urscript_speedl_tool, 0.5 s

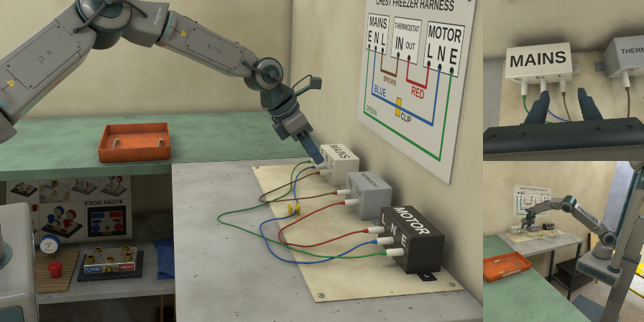R 168 364 1100, 55 83 8, 14 0 -99, 45. Camera 444, 0 33 95, 100 0 0

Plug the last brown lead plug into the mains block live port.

speedl(in_tool([-0.075, 0.059, -0.206, 0.00, -0.01, 0.00]), a=5)
rq_move(115)
